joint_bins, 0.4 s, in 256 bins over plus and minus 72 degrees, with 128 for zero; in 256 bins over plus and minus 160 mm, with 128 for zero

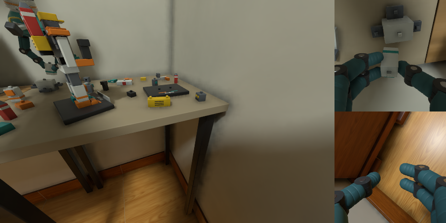R joints 42 -12 147 44 87 23 87, -127 -243 275, -62 -1 -78, 52 74 -42, 25, tips 0 -22 145, 12 21 147, -12 21 147. L joints 130 75 -113 80 -84 68 130, 637 404 866, 21 21 -96, -20 97 16, 16, tips 0 16 145, 12 -17 146, -12 -17 146. Torso joints 369. Base. Head -3 29. Camera 184 -4 917, 87 -4 -49, -4 -100 0

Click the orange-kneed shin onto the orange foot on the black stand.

127 128 127 127 127 128 129 52 128 128 128 128 128 128 128 128 128 134 135 128 144 132 140 63 3 128 128 128 128 128 128 128 128 128 129 128 128 128 128 128
